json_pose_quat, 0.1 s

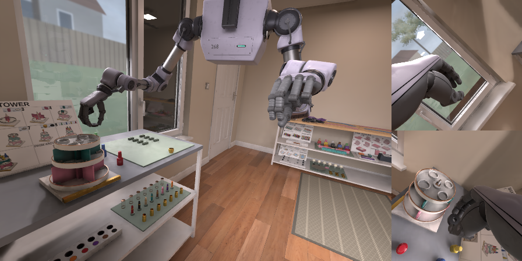R 429 -455 201, 0 0 -100, 98 -20 0, 24, tips 15 25 124, 22 64 125, 5 64 125, -12 43 56, -28 40 50. L 504 257 335, 56 -10 -82, -73 42 -54, 15, tips 15 -32 124, 22 -62 125, 5 -62 125, -11 -40 66, -27 -38 60. Base. Camera 935 255 390, -88 -40 -24, -43 90 8
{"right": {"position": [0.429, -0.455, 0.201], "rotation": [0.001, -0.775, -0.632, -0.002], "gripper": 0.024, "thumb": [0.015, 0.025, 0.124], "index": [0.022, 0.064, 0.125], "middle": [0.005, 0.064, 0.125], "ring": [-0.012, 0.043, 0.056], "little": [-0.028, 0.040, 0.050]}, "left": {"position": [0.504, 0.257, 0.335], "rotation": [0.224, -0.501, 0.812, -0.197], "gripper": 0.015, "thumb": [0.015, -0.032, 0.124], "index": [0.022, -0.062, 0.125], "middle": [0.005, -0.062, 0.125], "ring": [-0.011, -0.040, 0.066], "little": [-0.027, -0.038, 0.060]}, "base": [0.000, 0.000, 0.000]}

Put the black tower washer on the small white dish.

{"right": {"position": [0.474, -0.434, 0.222], "rotation": [0.002, -0.755, -0.655, -0.002], "gripper": 0.010, "thumb": [0.016, 0.038, 0.121], "index": [0.021, 0.058, 0.124], "middle": [0.005, 0.058, 0.122], "little": [-0.027, 0.039, 0.051]}, "left": {"position": [0.504, 0.258, 0.335], "rotation": [0.224, -0.501, 0.813, -0.197], "thumb": [0.015, -0.032, 0.123], "index": [0.021, -0.062, 0.125], "ring": [-0.012, -0.040, 0.066]}}
